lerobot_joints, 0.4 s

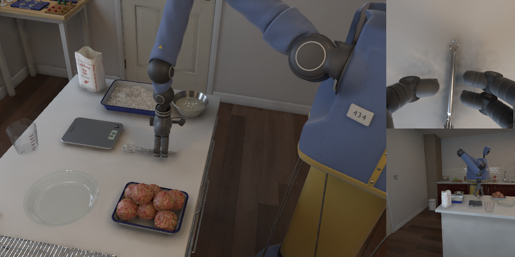R joints 29 116 -75 130 -42 -8 71, 255 -679 922, 1 -1 -100, 83 56 0, 29, tips 0 -26 158, 15 25 160, -15 24 160. Torso joints 805. Base. Camera 1093 -18 1890, -66 -41 -62, -57 82 6
{"j1.pos": 28.8, "j2.pos": 115.7, "j3.pos": -75.0, "j4.pos": 130.3, "j5.pos": -42.0, "j6.pos": -8.1, "j7.pos": 71.1, "grip.pos": 19, "thumb_x.pos": 0.0, "thumb_y.pos": -26.4, "thumb_z.pos": 158.3, "index_x.pos": 15.2, "index_y.pos": 24.9, "index_z.pos": 160.0, "middle_x.pos": -15.2, "middle_y.pos": 24.4, "middle_z.pos": 160.0, "t1.pos": 805.4, "forward.pos": 0.0, "left.pos": 0.0, "turn_left.pos": 0.0}

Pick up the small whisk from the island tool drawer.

{"j1.pos": 28.4, "j2.pos": 114.2, "j3.pos": -76.2, "j4.pos": 129.4, "j5.pos": -40.8, "j6.pos": -9.6, "j7.pos": 70.7, "grip.pos": 19, "thumb_x.pos": 0.0, "thumb_y.pos": -26.3, "thumb_z.pos": 158.2, "index_x.pos": 15.2, "index_y.pos": 24.4, "index_z.pos": 159.7, "middle_x.pos": -15.2, "middle_y.pos": 24.6, "middle_z.pos": 160.0, "t1.pos": 805.4, "forward.pos": 0.1, "left.pos": 0.1, "turn_left.pos": 0.0}
